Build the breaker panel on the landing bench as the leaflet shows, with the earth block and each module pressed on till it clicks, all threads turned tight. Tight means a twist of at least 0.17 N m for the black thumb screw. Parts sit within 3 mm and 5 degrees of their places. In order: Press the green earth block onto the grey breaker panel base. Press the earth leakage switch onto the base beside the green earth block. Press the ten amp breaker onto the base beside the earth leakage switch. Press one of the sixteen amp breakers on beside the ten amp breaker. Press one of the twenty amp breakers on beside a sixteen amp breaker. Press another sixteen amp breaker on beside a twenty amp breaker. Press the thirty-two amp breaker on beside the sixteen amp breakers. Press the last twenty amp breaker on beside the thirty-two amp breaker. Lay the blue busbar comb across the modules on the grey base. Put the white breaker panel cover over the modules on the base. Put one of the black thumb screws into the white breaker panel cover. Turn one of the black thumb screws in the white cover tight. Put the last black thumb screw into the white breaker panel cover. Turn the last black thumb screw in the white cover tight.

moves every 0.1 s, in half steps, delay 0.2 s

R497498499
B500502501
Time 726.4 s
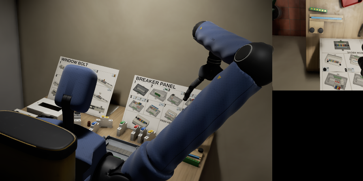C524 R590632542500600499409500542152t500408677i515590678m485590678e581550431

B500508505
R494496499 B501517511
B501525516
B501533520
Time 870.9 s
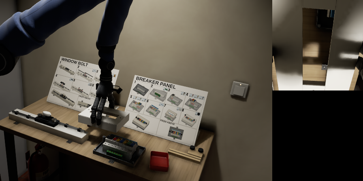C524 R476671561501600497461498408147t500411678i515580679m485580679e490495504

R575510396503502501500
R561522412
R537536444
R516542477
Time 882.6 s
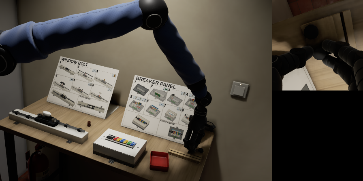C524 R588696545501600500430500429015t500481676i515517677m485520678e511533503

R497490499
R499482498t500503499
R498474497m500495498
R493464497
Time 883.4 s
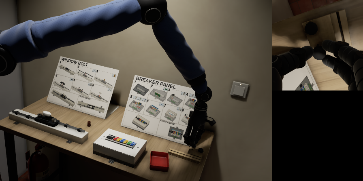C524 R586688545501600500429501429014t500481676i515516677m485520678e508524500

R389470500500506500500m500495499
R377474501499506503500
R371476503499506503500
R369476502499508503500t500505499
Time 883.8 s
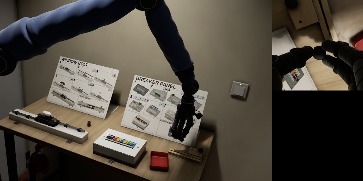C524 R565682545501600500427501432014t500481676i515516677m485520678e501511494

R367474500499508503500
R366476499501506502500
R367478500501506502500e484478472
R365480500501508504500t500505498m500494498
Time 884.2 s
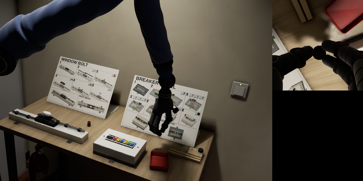C524 R540677546501600500423501436014t500482677i515516677m485520678e496503489

R365482497501508504500
R367484496499506503500
R367488496499506503500
R370500494499506503500
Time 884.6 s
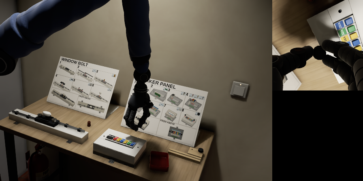C524 R511673546501600501420501440014t500482676i515516677m485520678e491497483

R381516489499506503500
R413528486
R446534488498504501500
R476526492
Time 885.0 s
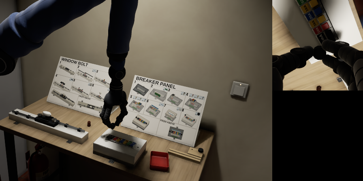C524 R484674544501600501417501444014t500482676i515516677m485520678e490496483

R489514498
R496504498501500502500
hold
hold
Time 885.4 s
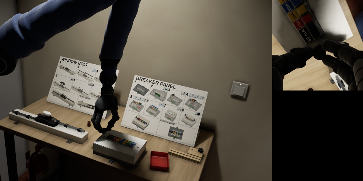C524 R477680543500600500416500445014t500482676i515516677m485520678e494501486

hold
hold
R499502498
R498506497
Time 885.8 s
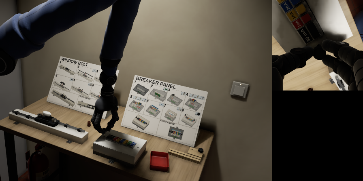C524 R477680543500600500416500445014t500482676i515516677m485520678e494501486

R498506497499500498500
R497504499
R497504499
Ri500499500m500493497
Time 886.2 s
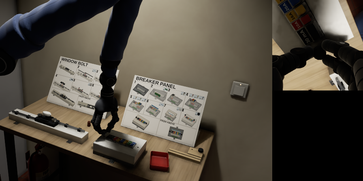C524 R477682543500600500416500445014t500482676i515516677m485520678e495503487

R499502498
R497502499
R497502499
R499502498
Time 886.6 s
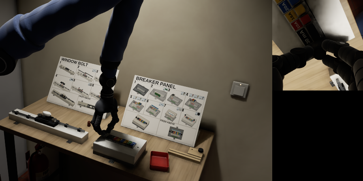C524 R477683543500600500416500445014t500482676i515517677m485520678e496504488

R499502498
R499502498
R499502498
R497502499
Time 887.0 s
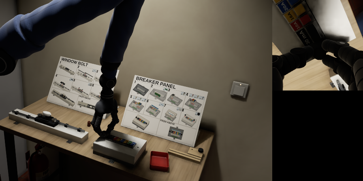C524 R477684543500600500416500445014t500482676i515517677m485520678e497504488

R497500499
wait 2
Rt500503499m500496499
Rt500501500i500499500m500499500
Rt500499500i500501500m500501500
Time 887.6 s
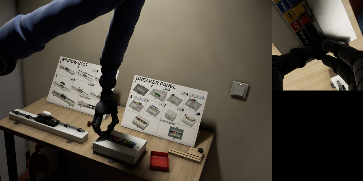C524 R477684543500600500416500445014t500482676i515517677m485520677e497505489

Rt500497500i500503500m500502500
Rt500496500i500504500m500503500
Ri500504500m500503500
Rm500501500
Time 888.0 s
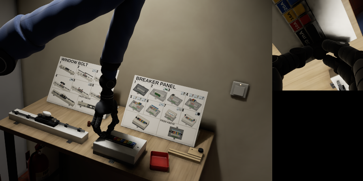C524 R477684543500600500416500445018t500480677i515518677m485521678e497505489

Rt500498500m500499500
hold
hold
R497494499
R495484496
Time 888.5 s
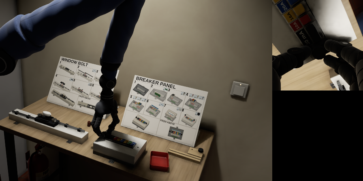C524 R477684543500600500416500445022t500477676i515521678m485522678e497505489

R492476496t500499500i500501500
R492476496501500502500
R496482498m500501500
hold
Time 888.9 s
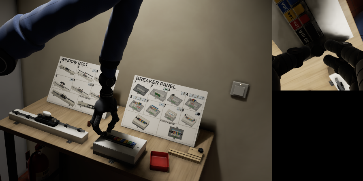C524 R476681542500600500416500445023t500476676i515522678m485522678e496503487

Ri500501500
R499498498
hold
R492496496t500501500
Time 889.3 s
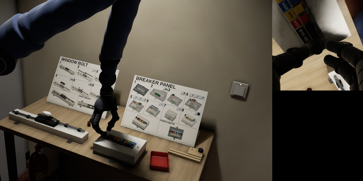C524 R476680542500600500416500445024t500476676i515523678m485523678e494501486

R480496485t500504499i500498500m500497499
R472496480501500497500t500501500i500501500m500499500
R478500486t500503500i500498500m500498500
R492506496t500499501i500499501m500500501
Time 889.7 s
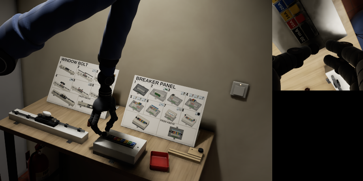C524 R474680540500600500416500445022t500478676i515522678m485522678e494501486

R499512498
R498512501498510501500
R493508504499544503500
R494506509499576503500t500497501
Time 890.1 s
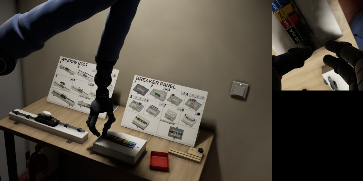C524 R473681540501600501416501446020t500479676i515522678m485522678e495501486

R495506511499592503500t500496501
R498506511499594503500
R498506511501596502500t500495502
R501506509501596502500t500494503
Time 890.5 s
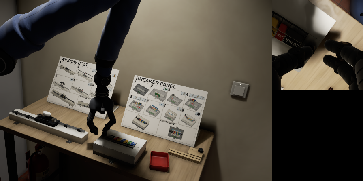C524 R472681542501600500400501498019t500480675i515521679m485522678e496503487

R503506508501594504500
R504506507501596504500t500493503
R506506506502598503500
R508506504502600503500t500491504
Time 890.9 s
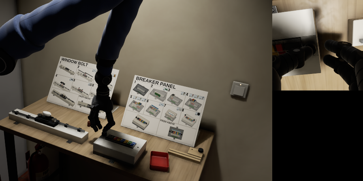C524 R473681545501600499428501570019t500480675i515521679m485522678e497505489

R509506503502600503500
R510506500501600502500t500490504
R512506497501600502500t500490504
R511506495503600501500t500489504
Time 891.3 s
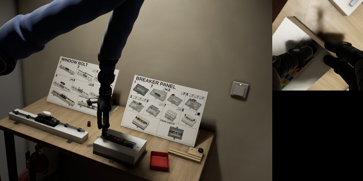C524 R475681546501600500484501599019t500480676i515521679m485522678e497505488

R510508490503598501500
R509508489503598501500t500489504
R508508490500570500500t500488504
R503508493500530500500
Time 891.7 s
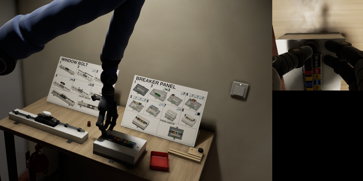C524 R478681546500600500555500584020t500479676i515521679m485522678e497505485

Rt500488503
R497508495
Rt500488503
R497502495
R497492495
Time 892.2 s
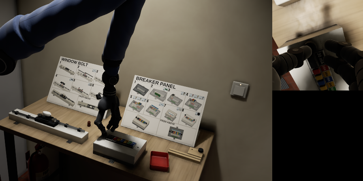C524 R479681545500600499572501569021t500478676i515521679m485522678e497506484

R492490498502470499500t500492503
R488490503501430497500t500506499
R485494506501406497500t500509497
R483498504500398500500t500508497
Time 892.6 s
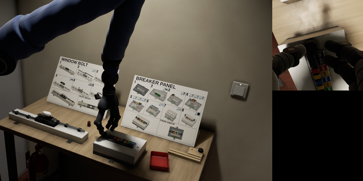C524 R478680545500600500553500585030t500469679i515521679m485522678e496504484

R484498501500398500500
R484498498501402497500
R485498496501404497500t500501500
R486498493500404500500
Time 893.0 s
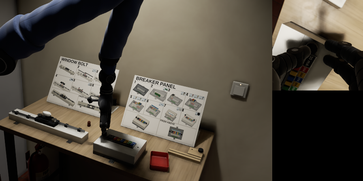C524 R476680546500600500490500599023t500476677i515521679m485522678e496504486

R486498490500404500500
R488498489499404498500
R489498488499404498500
R492498488500406500500
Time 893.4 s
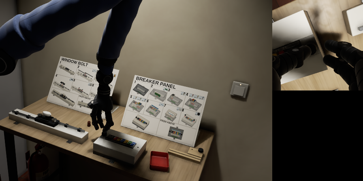C524 R473680545500600500427500568022t500477677i515521679m485522678e496503487

R495496486500408500500
R497496485499408498500
R499498484501410497500
R501500487502408499500
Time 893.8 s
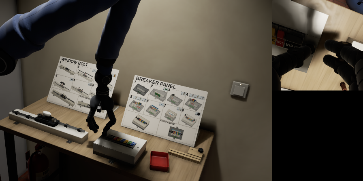C524 R472680542500600500400500504022t500477677i515521679m485522678e495502487

R504498488500406500500
R505498487499408498500
R507498488499408498500
R509496492499408498500
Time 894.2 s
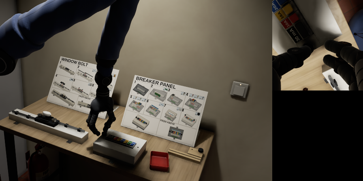C524 R473680539500600500421500439022t500477677i515521679m485522678e494501485

R510496493501408497500
R511498495502410499500
R512498497500408500500
R512498499499408498500
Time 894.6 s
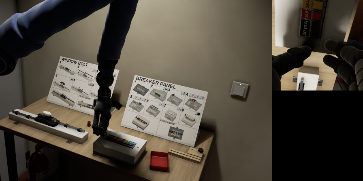C524 R475680538501600500478500402022t500477677i515521679m485522678e493499485

R509498503499406498500
R509498506499404498500
R509496506500404500500
R508496509500404500500
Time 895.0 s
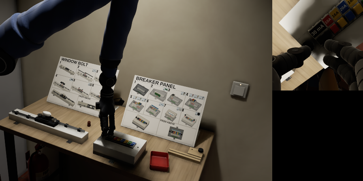C524 R478680538501600500546500411022t500477677i515521679m485522678e492498485

R507498510501404497500
R502500511501404497500
R501504512500406500500
R499506513500414500500
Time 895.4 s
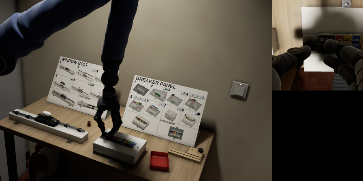C524 R480680541501600500596499472022t500477677i515521679m485522678e492498488

R498508508500448500500
R499510498500490500500
R500508490500542500500
R502506484499580498500
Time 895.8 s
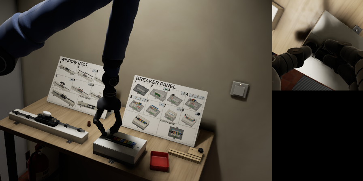C524 R480681543499600500599501511021t500478676i515521679m485522678e493499490

R499506484499598498500
R495506486501600497500t500498502
R494506487499598498500
R491506487499600498500
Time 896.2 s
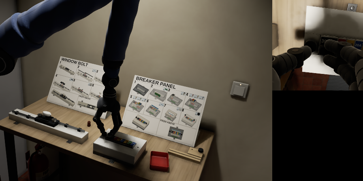C524 R479681540499600500590501457022t500477676i515521679m485522678e493499488

R489508488499598498500
R489508491497598499500
R488508493497596499500
R489508495497594499500
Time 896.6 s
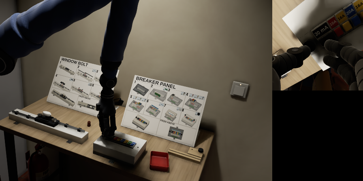C524 R477681538499600502540502408023t500476677i515521679m485522678e493499485

R488508496496596501500t500501500e514520507
R488508496496596501500
R487508499496596501500t500502500
R488508501497596502500
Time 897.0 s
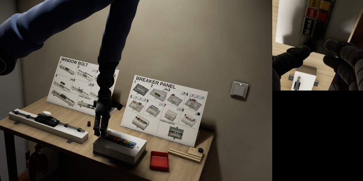C524 R474681539500600502472502404024t500475677i515521679m485522678e494500484

R489508505497596502500
R490508507497596502500t500502500
R490508507498596504500
R493508507498594504500
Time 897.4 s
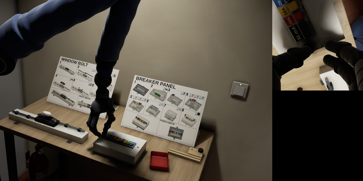C524 R472681541502600501412502452022t500477676i515521679m485522678e495502486

R496506508498596504500
R498506508501596504500
R501506509501596504500
R501506509501596504500t500498502
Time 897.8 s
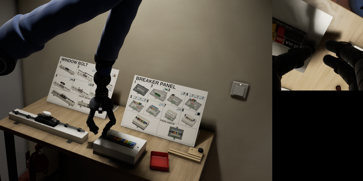C524 R472681543502600500401502511020t500479676i515521679m485522678e496504487

R503506508501598504500t500497502
R504506507502598503500t500496502
R508506504501598502500t500495502
R508506502501600502500
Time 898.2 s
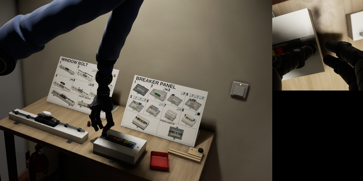C524 R473681545501600500431501572018t500481676i515521679m485522678e497505488

R510506500502600503500t500493503
R511506498502600503500
R511506495503602501500t500492503
R512506492503604501500t500491503
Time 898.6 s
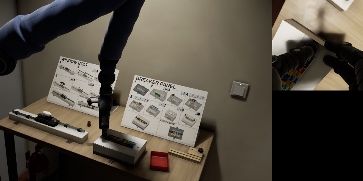C524 R476681546500600499496501600018t500481676i515521679m485522678e497506487

R512508489503604501500t500490503
R508508490500582500500
R504506492500540500500t500489503
hold
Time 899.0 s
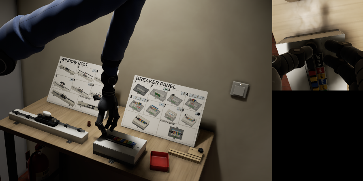C524 R479681546500600500565500576019t500480676i515521679m485522678e497506484

Rt500489503
R497506495501502497500
Rt500489504
hold
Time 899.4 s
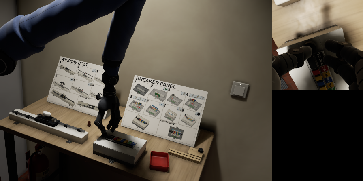C524 R479681546500600500572500570021t500478676i515521679m485522678e497506484

R496502493
R496496493t500489504
R495492496502478499500t500489503
R489492502502438499500t500501499
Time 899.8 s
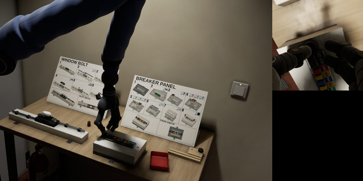C524 R479681545500600500572500570028t500471679i515521679m485522678e497506483

R486494505499410498500t500508497
R483498504499402498500
R484498501500400500500
R484498498500400500500
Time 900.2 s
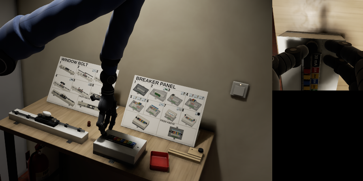C524 R477680546501600500531500595026t500473678i515521679m485522678e497505484

R485498496499402498500t500501500
R486498493501404497500
R486498493502404499500t500501500
R486498490500404500500
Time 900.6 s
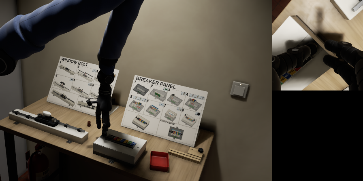C524 R474680545501600500450500587023t500476677i515521679m485522678e496504487

R489498488499406498500
R493498486499408498500
R495498486499408498500
R497498485500408500500
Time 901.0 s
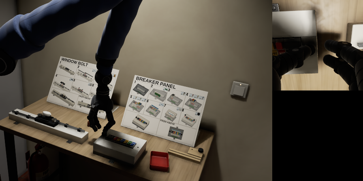C524 R472680544500600500409500542022t500477677i515521679m485522678e496503487

R500498486500408500500
R501496487501408497500
R503498486501408497500
R503498486499408498500
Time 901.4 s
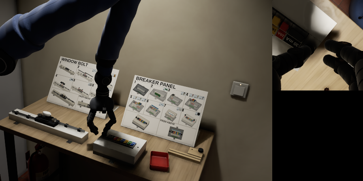C524 R472680541501600500406501465022t500477677i515521679m485522678e495502486

R507498488500408500500
R509498492500406500500
R510498493499408498500
R511496495499408498500e501502494
